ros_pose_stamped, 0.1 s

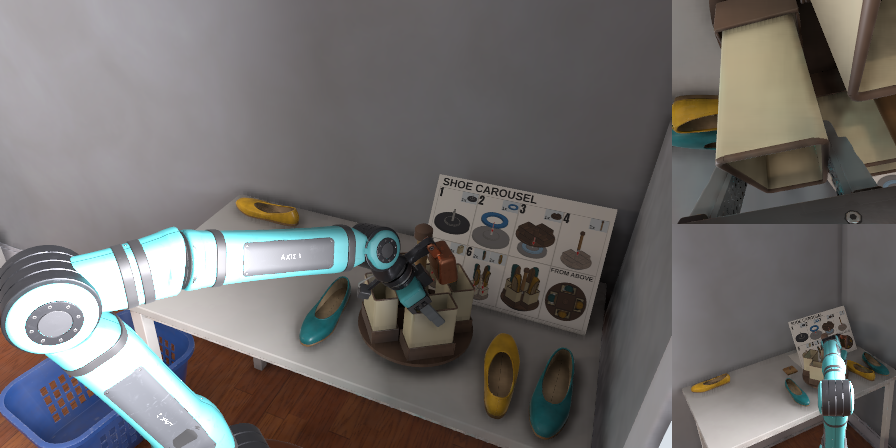R 320 -356 147, 22 -57 -79, 93 36 0, 54. Camera -599 -334 925, 83 17 -53, 20 -98 0
pose: {position: {x: 0.3201, y: -0.3564, z: 0.1465}, orientation: {x: 0.534, y: 0.782, z: -0.183, w: 0.266}}
gripper: {position: 0.0536}

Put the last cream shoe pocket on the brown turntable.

pose: {position: {x: 0.3199, y: -0.3567, z: 0.1397}, orientation: {x: 0.533, y: 0.782, z: -0.183, w: 0.266}}
gripper: {position: 0.0416}
